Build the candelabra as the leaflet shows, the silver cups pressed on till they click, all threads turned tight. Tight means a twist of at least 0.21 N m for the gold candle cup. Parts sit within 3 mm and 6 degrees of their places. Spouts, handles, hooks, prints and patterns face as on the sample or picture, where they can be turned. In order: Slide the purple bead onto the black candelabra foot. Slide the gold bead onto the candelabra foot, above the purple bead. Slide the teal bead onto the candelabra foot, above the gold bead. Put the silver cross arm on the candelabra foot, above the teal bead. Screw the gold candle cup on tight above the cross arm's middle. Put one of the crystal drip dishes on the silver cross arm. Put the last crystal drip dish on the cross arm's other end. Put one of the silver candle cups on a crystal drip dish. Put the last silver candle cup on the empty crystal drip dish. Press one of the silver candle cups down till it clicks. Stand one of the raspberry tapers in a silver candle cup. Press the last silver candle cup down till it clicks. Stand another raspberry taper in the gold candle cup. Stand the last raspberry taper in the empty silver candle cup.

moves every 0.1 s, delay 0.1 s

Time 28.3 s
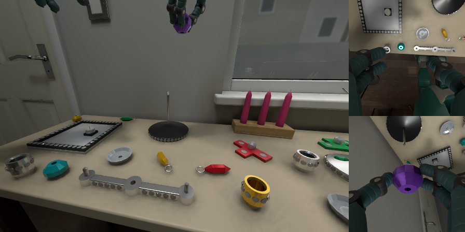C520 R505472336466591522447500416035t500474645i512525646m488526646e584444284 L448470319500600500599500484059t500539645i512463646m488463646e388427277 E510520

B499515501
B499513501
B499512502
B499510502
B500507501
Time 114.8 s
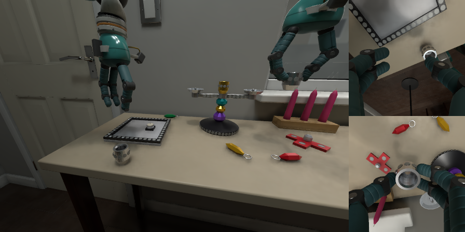C520 R570502326500600500405500531024t500479645i512521647m488519646e615453266 L463520324495600494576500436050t500534645i512467647m488467646e400447298 E510520

hold
hold
hold
hold
R500497503500495500500 L502499496499498501500
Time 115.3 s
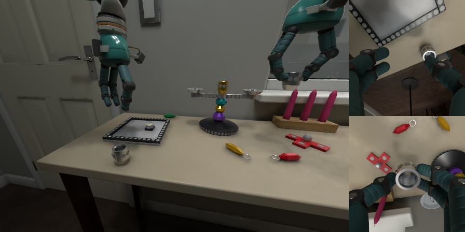C520 R570502326500600500405500531024t500479645i512521647m488519646e615453266 L463520324495600494576500436050t500534645i512467647m488467646e400447298 E510520

R498493506500489500500 L504500490499495501500
R496491513500481500500 L508508482498491502500
R494492519500475500500 L510516476497487503500
R493494523500471500500 L510520476496487503500
R493494525500470500500 L509519479496488502500
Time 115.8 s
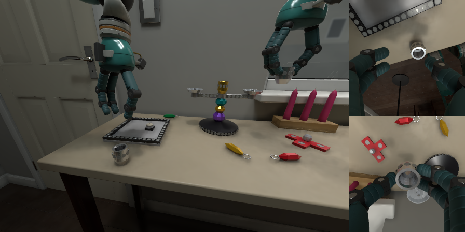C520 R568499332500600500400500500024t500479645i512521647m488519646e611453270 L467524316493599489585501448050t500534645i512467647m488467646e402448299 E510520

R493495526501469500500 L506514484497491501500
R492496526501469500500e478499516 L504509489499494501500
R493497525501469500500e476496517
R493496525501470500500 L501502498
R494497521501474500500i500489497 L500500500
